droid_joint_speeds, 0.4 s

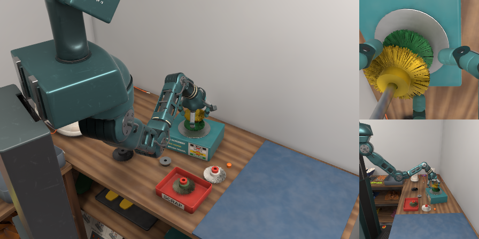R joints -34 36 79 -28 -76 -130, 579 289 942, 15 15 -98, -96 26 -11, 80, tips 0 -56 153, 29 17 151, -48 27 153. Torso joints 704. Base. Camera -192 -639 1839, 48 64 -60, 80 -60 0

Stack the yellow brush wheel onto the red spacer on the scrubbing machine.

[0.00, -0.02, -0.06, -0.01, 0.07, 0.04, 0.45, 0.000, -0.040, 0.003, 0.000, 0.000, 0.000, -0.043, 0.036, 0.005, 0.000, 0.000, 0.000, 0.000]
